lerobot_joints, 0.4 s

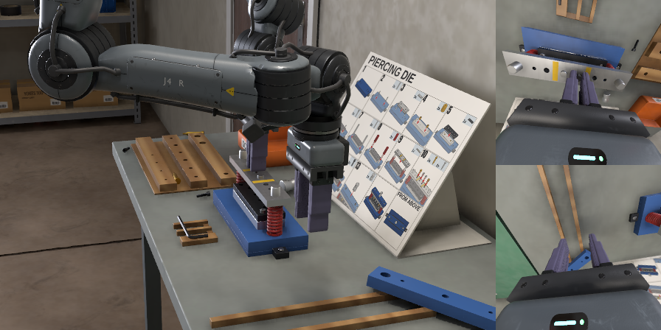R joints -9 -9 29 105 -62 -95 32, 324 -308 155, 0 0 -100, 0 100 0, 40. L joints 58 9 -108 80 -63 -27 160, 344 10 119, 0 0 -100, 0 100 0, 10. Torso joints 673. Base. Camera -58 -1219 605, 28 89 -35, 96 -29 1
{"right_j1.pos": -9.1, "right_j2.pos": -9.5, "right_j3.pos": 29.3, "right_j4.pos": 104.6, "right_j5.pos": -62.2, "right_j6.pos": -94.5, "right_j7.pos": 31.5, "right_grip.pos": 42, "left_j1.pos": 58.2, "left_j2.pos": 8.6, "left_j3.pos": -107.5, "left_j4.pos": 80.3, "left_j5.pos": -62.5, "left_j6.pos": -27.1, "left_j7.pos": 160.0, "left_grip.pos": 11, "t1.pos": 673.5, "forward.pos": 0.0, "left.pos": 0.0, "turn_left.pos": 0.0}

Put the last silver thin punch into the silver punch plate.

{"right_j1.pos": -9.1, "right_j2.pos": -9.5, "right_j3.pos": 29.3, "right_j4.pos": 104.6, "right_j5.pos": -62.2, "right_j6.pos": -94.5, "right_j7.pos": 31.5, "right_grip.pos": 42, "left_j1.pos": 57.5, "left_j2.pos": 8.3, "left_j3.pos": -107.9, "left_j4.pos": 78.9, "left_j5.pos": -61.4, "left_j6.pos": -27.0, "left_j7.pos": 158.8, "left_grip.pos": 27, "t1.pos": 673.4, "forward.pos": 0.0, "left.pos": -0.1, "turn_left.pos": 0.0}
